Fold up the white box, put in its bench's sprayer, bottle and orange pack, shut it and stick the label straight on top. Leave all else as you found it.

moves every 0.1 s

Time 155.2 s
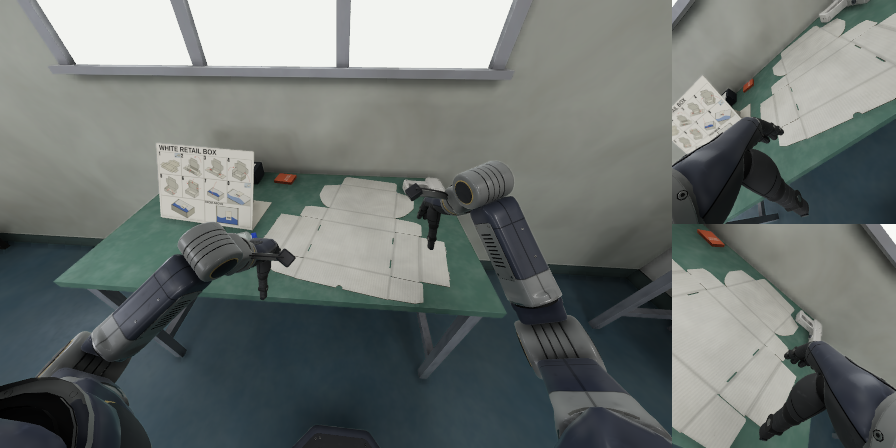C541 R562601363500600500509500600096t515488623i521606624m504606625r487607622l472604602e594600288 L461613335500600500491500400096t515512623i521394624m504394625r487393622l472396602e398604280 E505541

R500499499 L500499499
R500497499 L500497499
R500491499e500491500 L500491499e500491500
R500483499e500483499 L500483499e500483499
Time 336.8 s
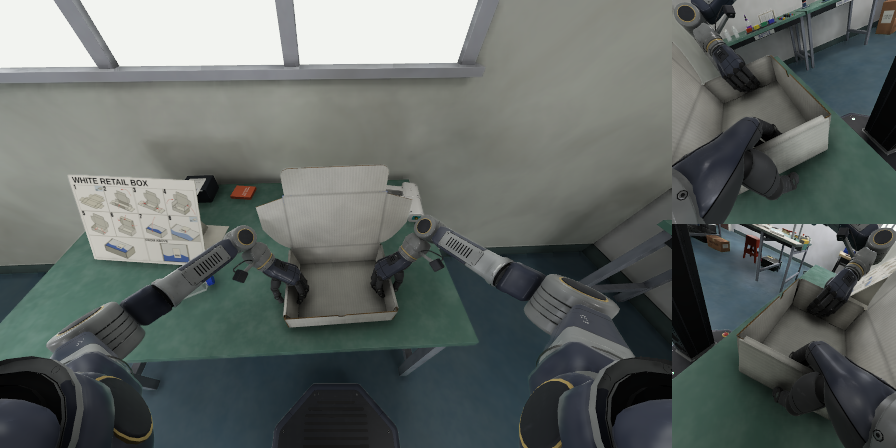C547 R542665330504595470401500487011t516536624i521562625m505561624r487560621l471562609e602596291 L466664324500594467400500497038t515478624i521426625m504425625r487426621l472426609e400604281 E500548

R514526500m500499500 L492513501i500503500
R515526499
L492513501i500502500m500503500r500501500
Lr500502500
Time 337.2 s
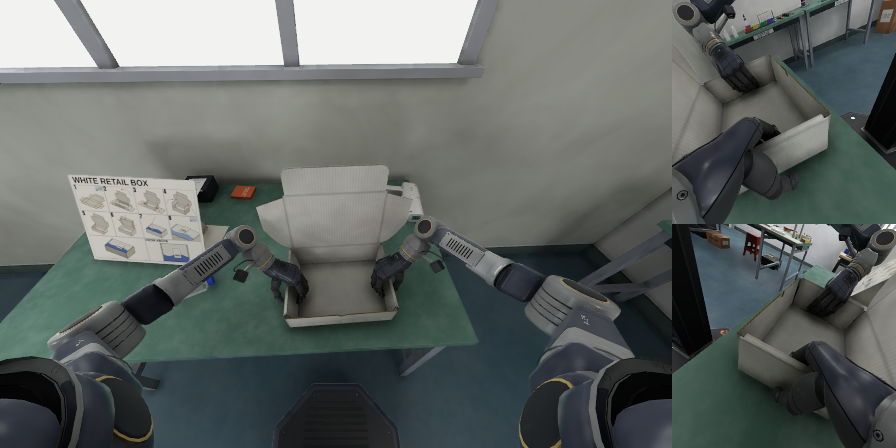C547 R542665331504596472401500486011t517536624i521562625m505561624r487560621l471562609e602596291 L466664324500594467400499498037t515478624i521427625m504426626r487426621l472426609e400604281 E500548

Li500503500
R513522498r500499500
R511518498m500498499
R510515498 Lm500502499
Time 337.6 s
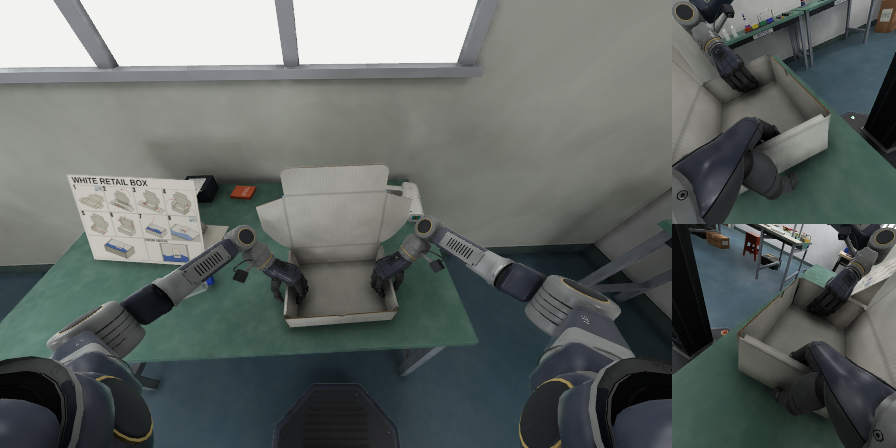C547 R542665330505596471401501487011t516536624i521562625m505561624r487560622l471562609e602596290 L466664324500594467400499498036t515478624i521428626m504427626r487427621l472426609e400604281 E500548

R508513498
R508512498
Lm500502500
R508513499 Li499501500
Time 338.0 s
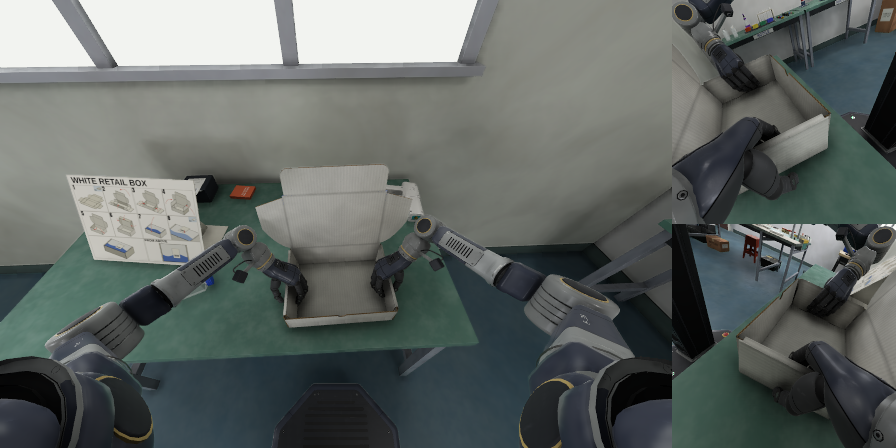C547 R541664330505595469401501487011t516536624i521562625m505561624r487560622l471562609e601596290 L466664323500595467400499498035t515478624i521428626m504428625r487427621l472426609e400604280 E500548

Ri500499500
Rt500499500m500499499r500500499l501502500
R509516499491504499500 L491513501492496500500i500501499
R510519499491504498500l501501500 L492513501492496501500
R511522499491505497500m500499500 L492513501492496501500
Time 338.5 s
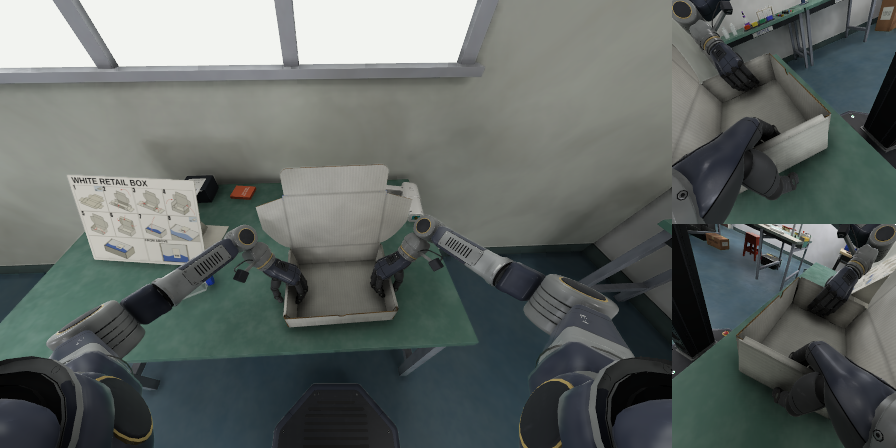C547 R542665330506595470401502487012t516535624i521562625m505561624r487560621l471563609e601596291 L466664324498594467400497498035t515478624i521428625m504428626r487427621l472426609e400603281 E500548

R511525499t500498500i500501500m500501500r501501500l502501500 L493513502492496501500m500501499
R511525499490504498500t499487500i500512500m500510500r500515500l501512501 L493513502492496501500i500501500
Rt499481501i499520500m500515501r500523500l500515501
Rt499483501i500515500m500517501r500517500l501514500
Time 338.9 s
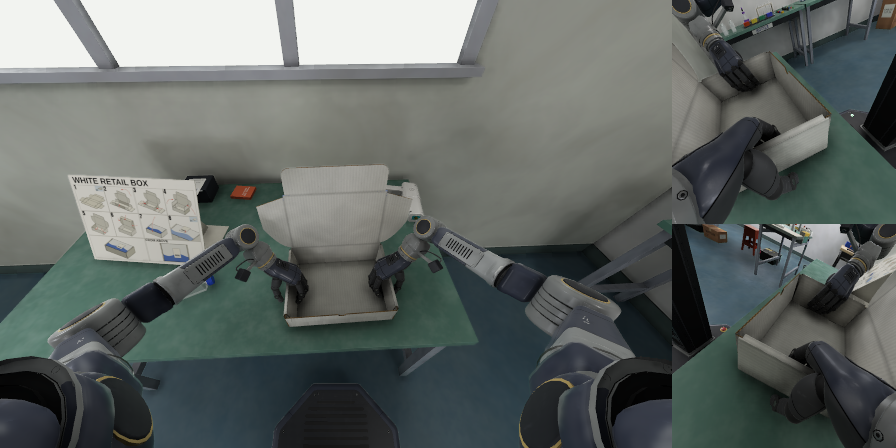C547 R542665331507596473401504488039t515521624i521577625m505573625r487578621l470575610e602596291 L466664324497594467400496497035t515478624i521428625m504428625r487427621l472426609e400603282 E500548

R511524497m500510501r500506500l502509499
Ri500500501m500504501
Lm500501500
Ri500499500
hold
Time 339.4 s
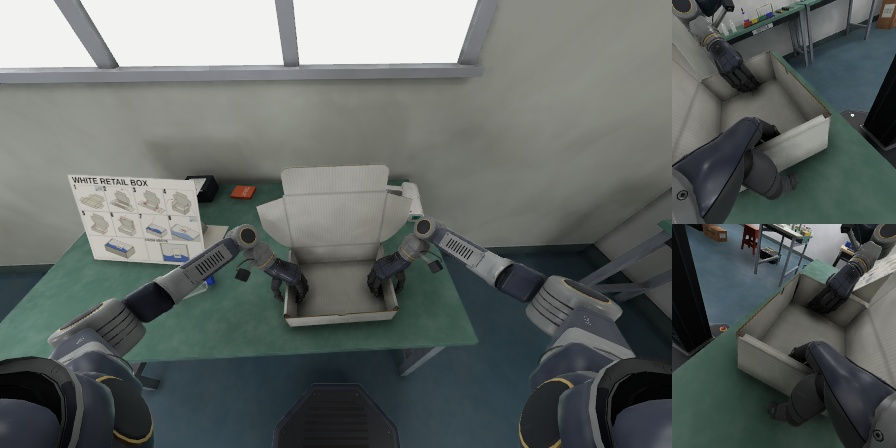C547 R542665331507596473401504488050t515514625i521579625m505580626r487580621l471581609e602596290 L466664324497594467400496497036t515478624i521428625m504427625r487427621l472426609e400603282 E500548

hold
Li500501501
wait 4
R511524497486504499500 Li500500499
hold
hold
Rt500503500i500498501m499497500r500498500l501497500
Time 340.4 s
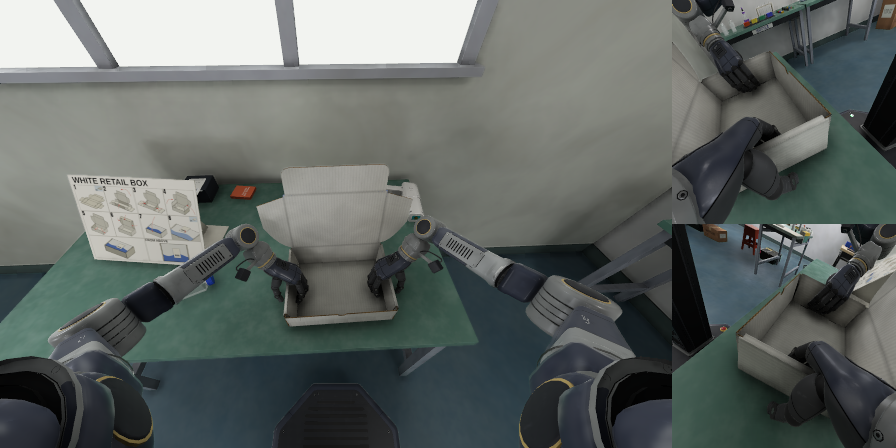C547 R542665331507596473401504488050t515514625i521579625m505580626r487580621l471581609e602596290 L466664324497594467400496497036t515478624i521428625m504428625r487427621l472426609e400603282 E500548

Rt500511500i500489501m499489500r500489500l501488500
Rt500512500i500488500m500487500r500488500l501487500
Rt500511499i500492499m500489499r500488500l501493500
Rt500504499i500494499r500495500l502496500
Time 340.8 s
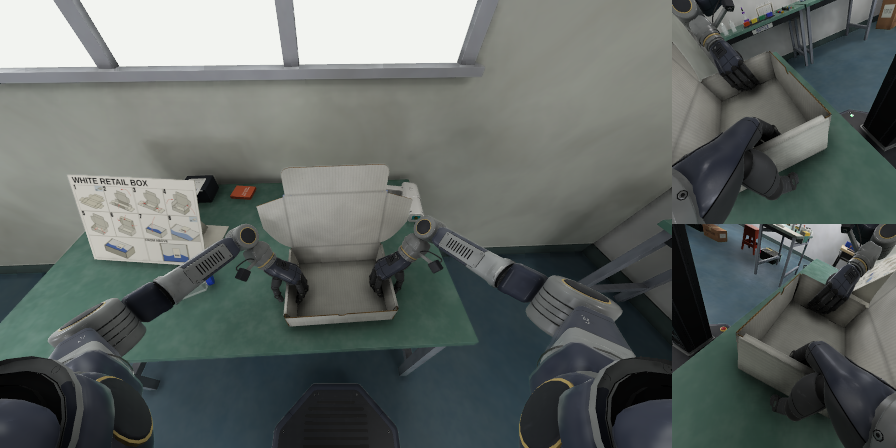C547 R542665331507596473401504488027t515526625i521568625m504567626r487568621l471569609e602596290 L466664324497594467400496497036t515478624i521428625m504428625r487427621l472426609e400603282 E500548

Rt500503500r500497500 Lm500502500
Rt500503499
Rt500499500
Rt500504499i500498500m500499500l501500500
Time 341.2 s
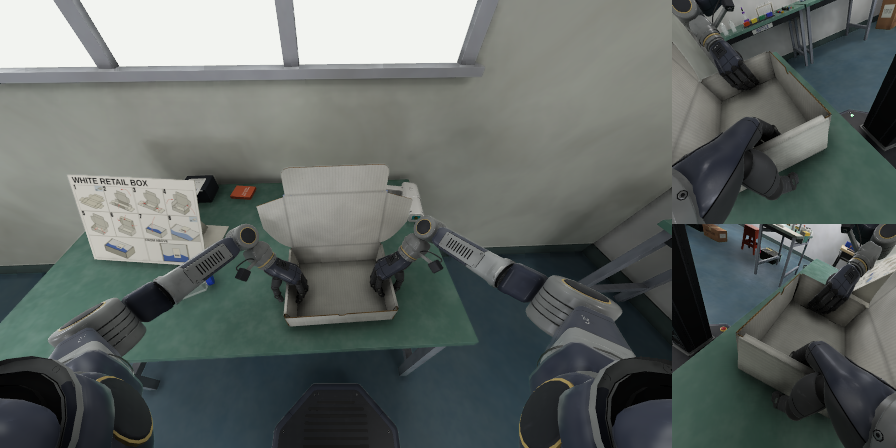C547 R542665331507596473401504488021t515529624i521564625m504565625r487565621l472567609e602596290 L466664324497594467400496497036t515478624i521428625m504428625r487427621l472426609e400603282 E500548

Rt501511497i500494498m500497499
Rt500499500i500501500m500501500
Rt500503500i500498500m500499500r500495500l501495500 Lm500501500
Rt500506499i499494499m500498500
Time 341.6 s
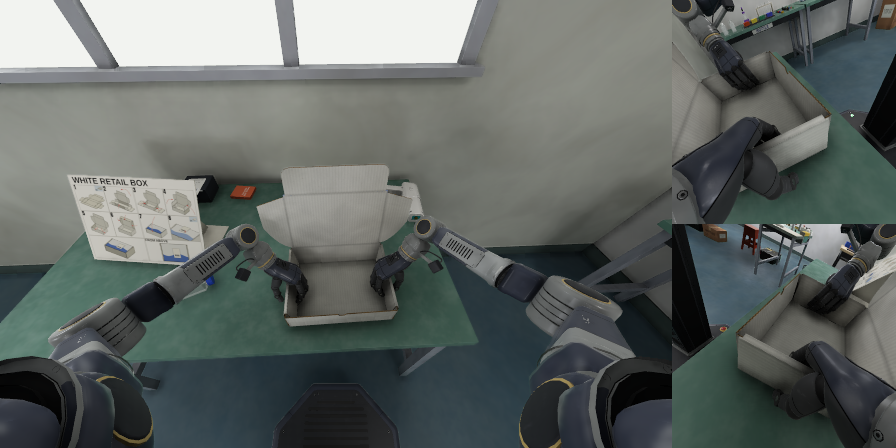C547 R542665331507596473401504488015t515533623i521563625m504564625r487562621l471564609e602596290 L466664324497594467400496497036t515478624i521428625m504428626r487427621l472426609e400603282 E500548

Rt501510497r500501500l501501500
Rt500494502i500502501m500501501
Rt499490503i501503501m500502501 Lm500501499
Rt499490503i501503501
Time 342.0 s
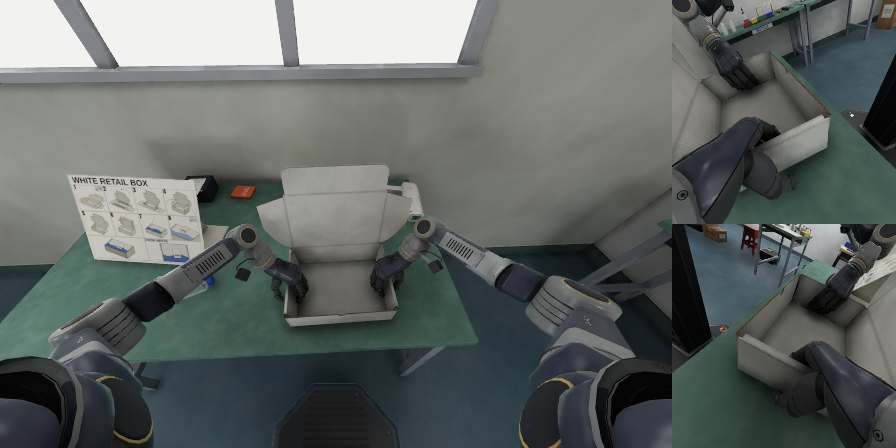C547 R542665331507596473401503488019t515530624i521564626m504564625r487565621l471566609e602596290 L466664324497594467400496497036t515478624i521428625m504428625r487427621l472426609e400603282 E500548

Rt500497501i500502500
Ri500500499l502501500
Rt500501499
hold
hold
Lm500502500
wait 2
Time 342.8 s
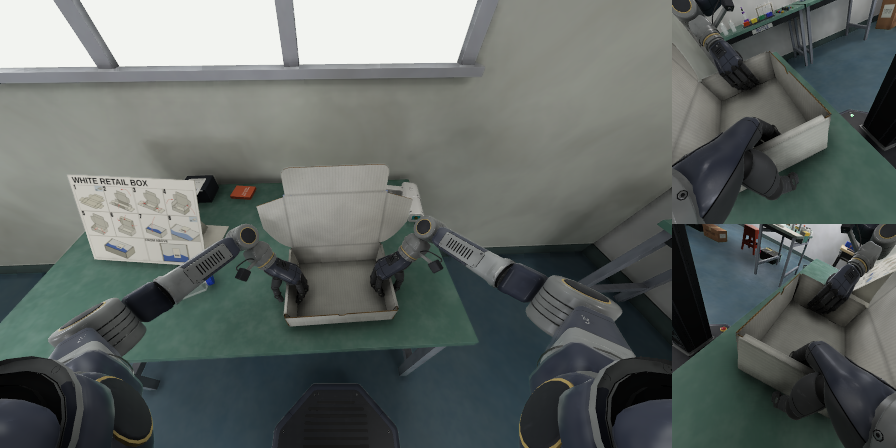C547 R542665331507596473401504488020t515529624i521564625m504564626r487565621l472566609e602596290 L466664324497594467400496497036t515478624i521428625m504428625r487427621l472426609e400603282 E500548

R511522497t500493500i500507500m500508499r500508500l501508500 L493512500t500496500i500506500m500501500r500505500l501505500
R510521497486504500500t500492500i500508500 L493511501i500510500m500499500
R509519498m500506500 L493510501492497498500t500496500i500499500r500505500l501505500
R509517498 L493509501t500496500m500499500r500498500l501505500
